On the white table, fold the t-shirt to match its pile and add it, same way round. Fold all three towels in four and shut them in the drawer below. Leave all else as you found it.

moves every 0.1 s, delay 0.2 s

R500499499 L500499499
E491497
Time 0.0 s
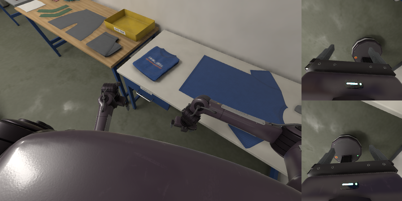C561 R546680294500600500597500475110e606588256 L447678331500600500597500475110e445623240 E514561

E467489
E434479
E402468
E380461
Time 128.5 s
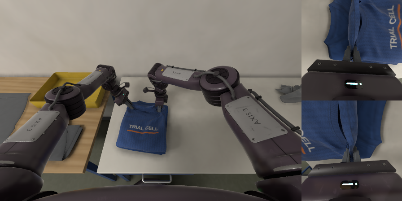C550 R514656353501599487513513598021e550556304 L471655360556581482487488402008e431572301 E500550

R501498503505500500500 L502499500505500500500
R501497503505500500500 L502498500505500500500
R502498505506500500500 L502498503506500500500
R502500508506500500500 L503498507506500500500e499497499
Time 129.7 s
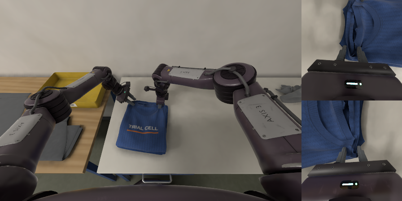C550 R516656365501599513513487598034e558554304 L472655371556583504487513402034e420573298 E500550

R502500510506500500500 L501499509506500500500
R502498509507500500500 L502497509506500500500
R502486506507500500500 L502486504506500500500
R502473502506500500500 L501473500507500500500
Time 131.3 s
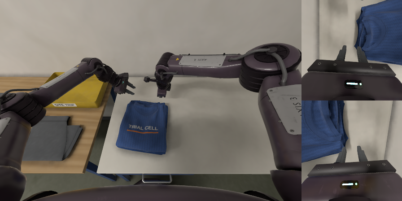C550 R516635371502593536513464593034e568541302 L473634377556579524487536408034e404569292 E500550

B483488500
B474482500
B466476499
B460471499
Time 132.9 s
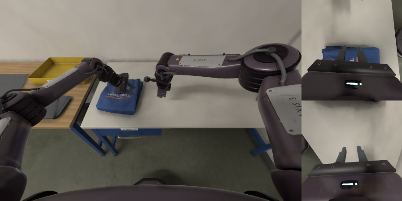C550 R516635372501593536513464593034e567541303 L472634377556579524487536408034e404569293 E500550

hold
hold
hold
hold
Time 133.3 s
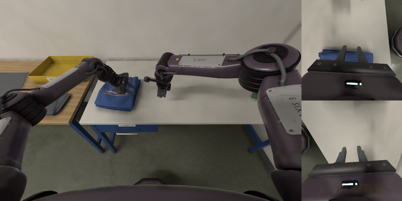C550 R516635372502593536513464593034e568541302 L473634377556579524487536408034e405569292 E500550

hold
hold
hold
hold
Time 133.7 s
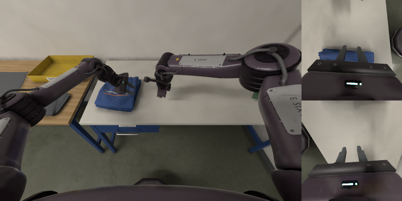C550 R516634371502593536513464593034e568541302 L473634377556579524487536408034e404569292 E500550

hold
hold
L498503483505496504500
L495507468509492508500e469518471
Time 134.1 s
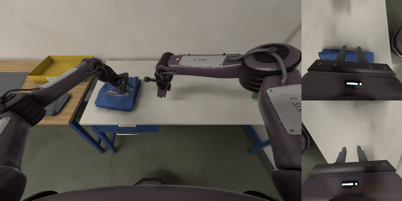C550 R516635371502593536513464593034e568541302 L473634377556579523487536408034e404569292 E500550

L493508461511490509500e469519467
L494507462512490509500
L494508463511491509500
L495508463511491509500
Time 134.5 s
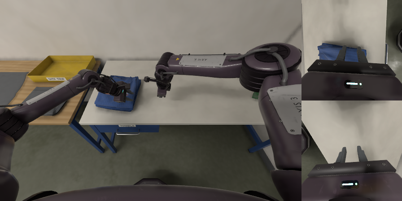C550 R516634371502593536513464593034e569541302 L470637362541580543494550413034e390575278 E500550

L495508462511490509500
L494508462511490509500
L494507462512491509500
L494506463512491509500
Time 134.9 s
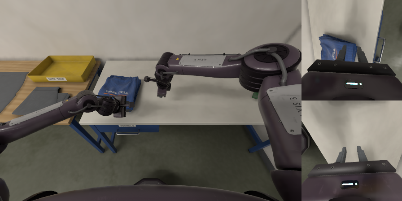C550 R516634371502593536513464593034e568541302 L467641346523576561499563422034e383577267 E500550

L495505470509492507500
L497504478506494505500e499498499
L497503483505495504500
L499502484506496504500
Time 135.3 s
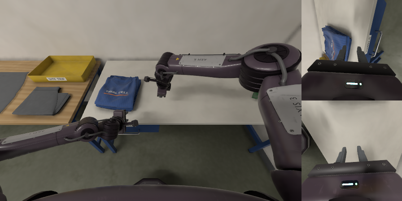C550 R516634371502593536513464593034e568541303 L464644333507568573500573431034e380578263 E500550

L498506484505497503500
L497512487505498502500e517497529
L497518489506499501500e523504530
L497520490506499500500e525511526
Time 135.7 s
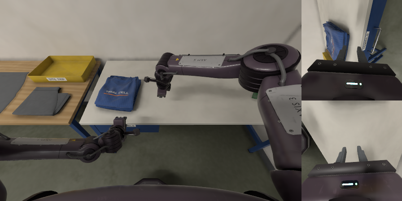C550 R516635371502593536513464593034e568541302 L463647327501563577500577437034e384575272 E500550

L497524489507499500500e526523517
L496531486509499500500e525540501
L496536482510499500500e519550482
L496538481511499500500e510552464
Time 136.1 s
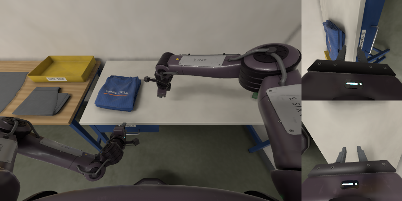C550 R516635371502593536513464593034e568541302 L461659322501555584500584445034e395585278 E500550

L495539481511500500500e506548453
L494539481511500500500e509541452
L495536488510500500500e513532460
L498530502507500500500e514523472
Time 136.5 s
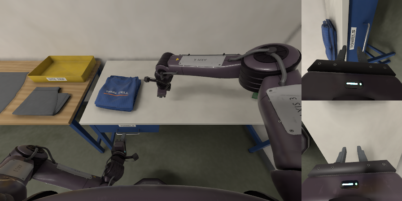C550 R516635372502593536513464593034e568541303 L459678314501539592500592461034e400606260 E500550

L500526513505500500500e515518481
L500525517505500500500e518517484
L500525516505500500500e522516488
L500525515505500500500
